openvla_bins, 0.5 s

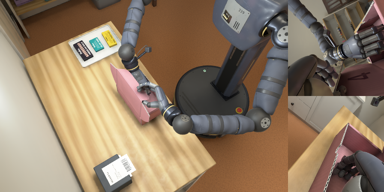R -6 -25 1254, 2 49 87, 52 74 -43, 49, tips 16 12 124, 21 75 125, 4 78 125, -13 79 122, -28 82 109. L -17 -2 1045, -94 -9 32, -22 89 -39, 16, tips 23 -39 121, 18 -77 125, 4 -64 122, -12 -68 121, -28 -70 110. Base. Camera 1891, -1 -47 -88

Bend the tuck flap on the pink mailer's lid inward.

128 128 128 128 128 128 128 128 128 128 128 128 128 128 128 128 128 128 128 128 128 128 132 127 125 148 133 126 16 132 138 132 126 114 131 128 127 128 128 128 128 128 128 128 128 128 128
